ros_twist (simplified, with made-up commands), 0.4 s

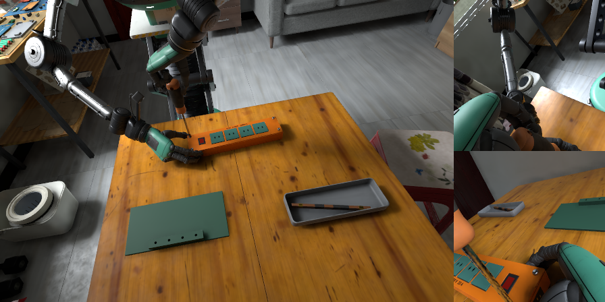R 475 31 705, -24 80 -55, 96 27 -1, 68, tips 15 7 125, 24 91 125, 6 90 125, -10 43 56, -22 42 51. L 447 29 895, 2 -4 -100, 44 90 -2, 24, tips 15 -28 124, 23 -65 125, 6 -67 126, -10 -43 56, -21 -38 54. Base. Camera 969 127 1237, -64 1 -77, 13 99 -10

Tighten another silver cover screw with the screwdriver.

right_twist: {linear: {x: 0.000, y: 0.000, z: 0.000}, angular: {x: 0.00, y: 0.00, z: 0.00}}
right_gripper: {position: 0.054}
right_thumb: {thumb_x: 0.000, thumb_y: 0.000, thumb_z: 0.000}
right_index: {index_x: 0.000, index_y: 0.000, index_z: 0.000}
right_middle: {middle_x: 0.000, middle_y: 0.000, middle_z: 0.000}
right_ring: {ring_x: 0.000, ring_y: 0.000, ring_z: 0.000}
right_little: {little_x: 0.000, little_y: 0.000, little_z: 0.000}
left_twist: {linear: {x: 0.008, y: 0.005, z: 0.000}, angular: {x: -0.02, y: 0.01, z: -1.85}}
left_gripper: {position: 0.009}
left_thumb: {thumb_x: 0.000, thumb_y: 0.000, thumb_z: 0.000}
left_index: {index_x: 0.000, index_y: 0.000, index_z: 0.000}
left_middle: {middle_x: 0.000, middle_y: 0.000, middle_z: 0.000}
left_ring: {ring_x: 0.000, ring_y: 0.000, ring_z: 0.000}
left_little: {little_x: 0.000, little_y: 0.000, little_z: 0.000}
cmd_vel: {linear: {x: 0.000, y: 0.000}, angular: {z: 0.000}}
